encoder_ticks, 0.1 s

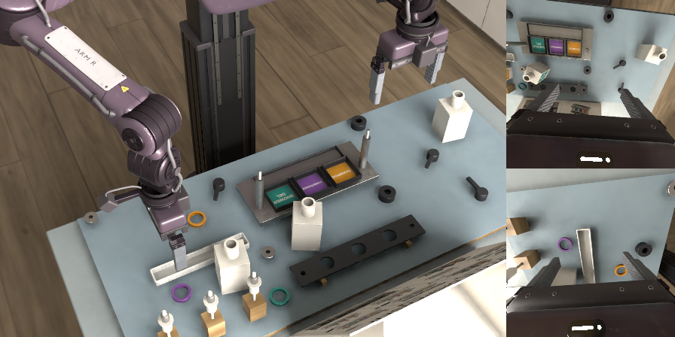R joints 103 62 -120 96 -70 4 33, 472 -365 953, 0 0 -100, -100 1 0, 110. L joints 125 25 -116 100 -76 30 161, 482 104 1135, 0 0 -100, 0 100 0, 110. Torso joints 807. Base. Camera 1178 -545 1933, -60 30 -74, 45 89 -1
3219,2758,678,3139,1248,2094,2426,110,3475,2336,733,3182,1188,2384,3880,110,807,0,0,2048

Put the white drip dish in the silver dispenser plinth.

3215,2748,682,3147,1249,2091,2444,110,3491,2341,710,3194,1206,2392,3840,110,806,0,0,2048
